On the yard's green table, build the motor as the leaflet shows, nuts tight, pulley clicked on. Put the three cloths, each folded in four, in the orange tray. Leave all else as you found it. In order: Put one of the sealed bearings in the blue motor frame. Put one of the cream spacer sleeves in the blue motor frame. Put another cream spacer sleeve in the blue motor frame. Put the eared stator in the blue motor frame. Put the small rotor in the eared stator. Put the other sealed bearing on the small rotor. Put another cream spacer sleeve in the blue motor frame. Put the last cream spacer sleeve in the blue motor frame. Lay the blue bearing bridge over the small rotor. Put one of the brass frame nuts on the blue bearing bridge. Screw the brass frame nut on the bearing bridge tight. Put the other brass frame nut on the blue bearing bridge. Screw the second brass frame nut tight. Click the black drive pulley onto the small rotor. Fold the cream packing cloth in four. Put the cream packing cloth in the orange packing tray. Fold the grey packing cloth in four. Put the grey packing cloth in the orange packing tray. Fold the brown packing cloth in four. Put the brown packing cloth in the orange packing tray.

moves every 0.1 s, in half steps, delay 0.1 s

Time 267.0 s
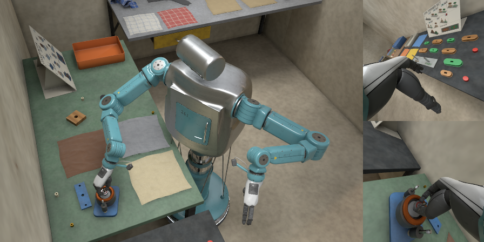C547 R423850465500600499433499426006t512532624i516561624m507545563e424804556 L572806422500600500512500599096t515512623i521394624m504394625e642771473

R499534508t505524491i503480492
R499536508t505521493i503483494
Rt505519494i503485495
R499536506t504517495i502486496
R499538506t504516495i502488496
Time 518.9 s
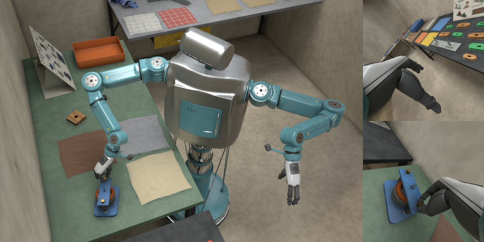C547 R422848481500600500424500435001t510535625i519557626m506545569e407768555 L611794436500600500484500599096t515512623i521394624m504394625e664757506

hold
Rt503499500i499501500
Rt503496500i499504500
Rt501496500
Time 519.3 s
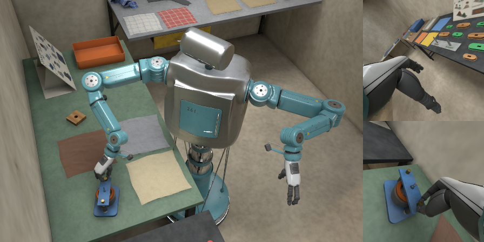C547 R422848481500600500424500435003t513534624i516558626m506545569e407768555 L611794436500600500484500599096t515512623i521394624m504394625e664757506

Rt496498500i503502500
Rt491501500i508499500
Rt488505500i510496500
Rt491507499i508494499
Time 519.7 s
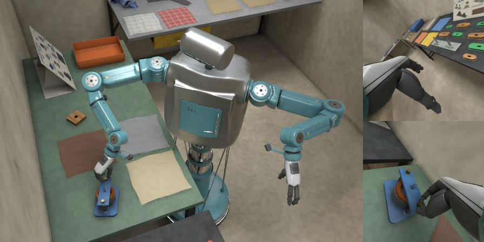C547 R422848481500600500424500435007t511531625i519561626m506545569e407768554 L611794436500600500484500599096t515512623i521394624m504394625e664757506

Rt498508500i503493499
Rt506509499i497491498
Rt510511499i495489497
Rt510506499i495492498
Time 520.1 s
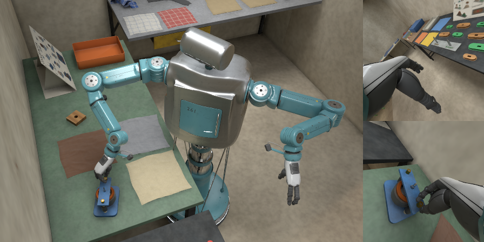C547 R422848481500600500424500435000t504539624i526554626m506545569e407768554 L611794436500600500484500599096t515512623i521394624m504394625e664757506

Rt510506499
R500502500t510506498
Ri497492496
Rt509509497i496491496
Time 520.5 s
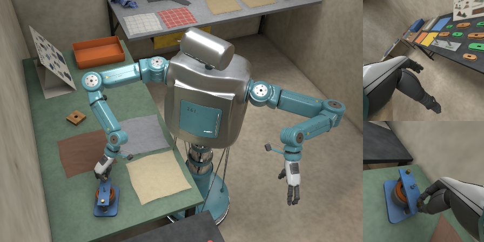C547 R422848481500600500424500435000t507537625i523555627m506545569e407768555 L611794436500600500484500599096t515512623i521394624m504394625e664757506

Rt509510497
Rt509511496i497490496
Rt509512496
hold
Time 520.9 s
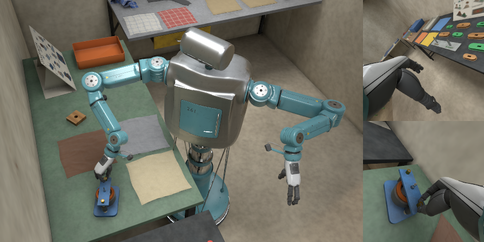C547 R422848481500600500424500435001t511535625i517557626m506545569e407768554 L611794436500600500484500599096t515512623i521394624m504394625e664757506

Rt504500500i499501500
Rt503497500i499504500
Rt502496499i499504499
Rt498497499i502503499
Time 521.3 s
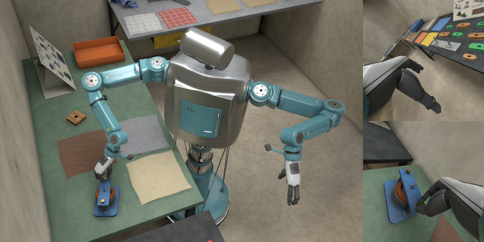C547 R422848481500600500424500435005t515533625i516560626m506545569e407768554 L611794436500600500484500599096t515512623i521394624m504394625e664757506

Rt493499500i506501500
Rt489503500i510497500
Rt489506500i509495500
Rt495507500i505493500
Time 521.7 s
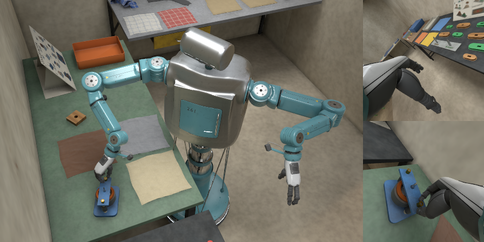C547 R422849481500600500424500435005t507532624i524560626m506545569e407768554 L611794436500600500484500599096t515512623i521394624m504394625e664757506

Rt503509500i499492499
Rt508511498i495489497
Rt510511498i495489496
Rt510506499i496493498
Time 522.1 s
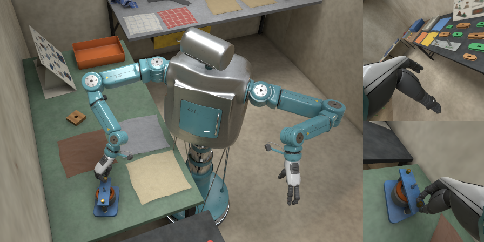C547 R422849481500600500424500435000t505539624i525553626m506545569e407768554 L611794436500600500484500599096t515512623i521394624m504394625e664757506

hold
Rt510507498i496492497
hold
Rt510509497i497491496
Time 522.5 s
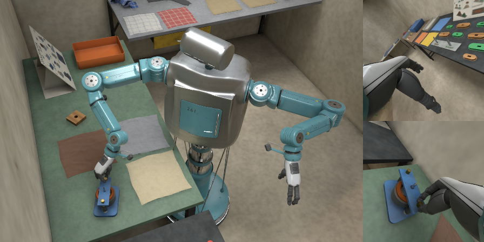C547 R422848481500600500424500435000t508537625i522555627m506545569e407768554 L611794436500600500484500599096t515512623i521394624m504394625e664757506

Rt510510496i497490495
Rt509511496
Rt508512496i498489496
hold
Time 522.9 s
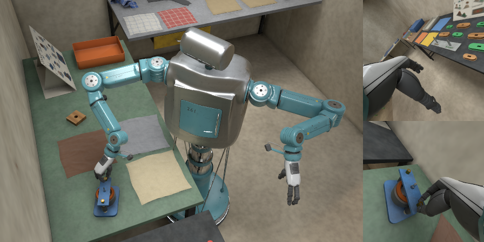C547 R422849481500600500424500435001t512535625i518557626m506545569e407768554 L611794436500600500484500599096t515512623i521394624m504394625e664757506

Rt503498500i499502500
Rt502496500i499505500
Rt500496500i500504500
Rt495498500i504502500
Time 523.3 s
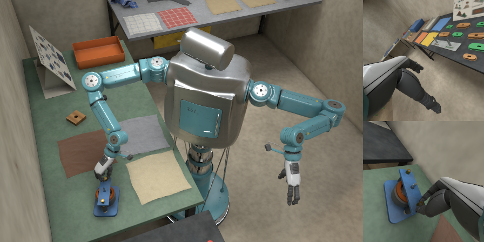C547 R422849481500600500424500435005t515533625i516559626m506545569e407768554 L611794436500600500484500599096t515512623i521394624m504394625e664757506

Rt490502500i509499500
Rt489505500i511496500
Rt492507500i507494500
Rt500508499i501492499
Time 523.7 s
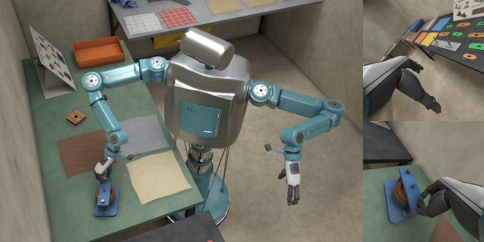C547 R422849481500600500424500435005t506532625i524560626m506545569e407768554 L611794436500600500484500599096t515512623i521394624m504394625e664757506

Rt507510498i496490497
Rt510511498i495489497
Rt510506499i496493498
hold
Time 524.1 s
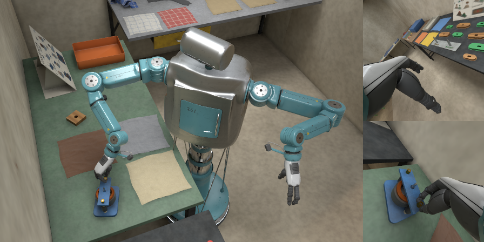C547 R422849481500600500424500435000t505540624i524553626m506545569e407768554 L611794436500600500484500599096t515512623i521394624m504394625e664757506

Rt510506499i497493497
Rt510508498i497492496
Rt510509497i496491496
hold
